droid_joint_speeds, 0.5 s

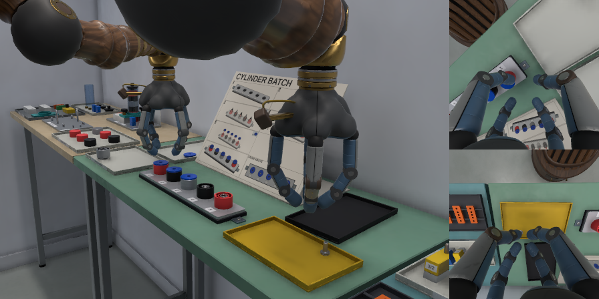R joints 84 55 -106 115 52 -91 -9, 519 -384 114, 0 0 -100, 71 70 0, 23, tips 0 -21 179, 21 0 178, 0 21 178, -21 0 179. L joints -74 48 104 108 -46 -92 -120, 554 166 78, 0 0 -100, -15 99 0, 60, tips 0 40 179, 40 0 179, 0 -40 179, -39 0 178. Torso joints 551. Base. Camera 11 -828 371, 58 77 -26, 80 -60 1

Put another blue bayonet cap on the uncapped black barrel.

[0.00, 0.00, 0.00, 0.00, 0.00, 0.01, 0.00, 0.88, 0.000, 0.000, 0.000, 0.000, 0.000, 0.000, 0.000, 0.000, 0.000, 0.000, 0.000, 0.000, 0.62, 0.03, -0.11, -0.21, -0.06, 0.08, 0.33, 0.69, 0.000, 0.000, 0.000, 0.000, 0.000, 0.000, 0.000, 0.000, 0.000, 0.000, 0.000, 0.000, 0.003, 0.000, 0.000, 0.000]
